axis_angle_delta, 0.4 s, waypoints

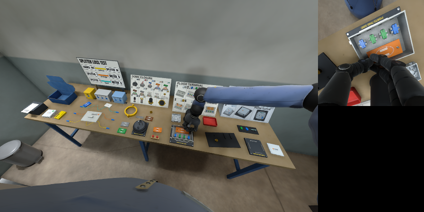R 635 -69 80, 0 -1 -100, 34 94 -1, 0, tips 0 -5 175, 15 6 177, -15 6 177. Base. Camera 133 20 850, 64 22 -74, 32 -95 0

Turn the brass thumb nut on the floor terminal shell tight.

position: 0.2 0.0 0.1; rotation: 0.00 0.01 1.00 44.2; gripper: 0.0; thumb: 0.0 1.0 -0.5; index: 0.0 -0.7 -0.3; middle: 0.0 -0.8 -0.3
base: 0.0 0.0 0.0
